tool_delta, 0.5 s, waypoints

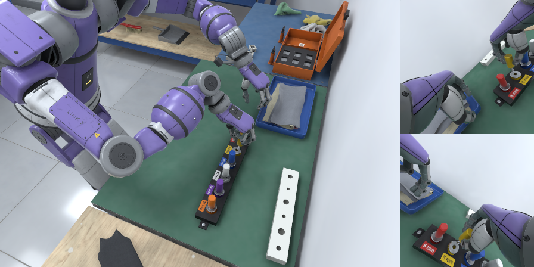R 124 643 578, 7 100 -2, 92 -7 -39, 12, tips 15 34 124, 23 62 125, 7 60 125, -10 43 56. L 186 629 737, 6 100 -4, -78 7 62, 35, tips 15 -22 124, 24 -72 125, 6 -72 125, -10 -40 66. Base. Camera 731, 0 73 68, 100 0 0

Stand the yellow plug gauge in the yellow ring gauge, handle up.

R500492502500499500488t501510496i499494498m500496498r500499501 L500500500500500498499t500500500i500501500m500501500r500500500 B500501500
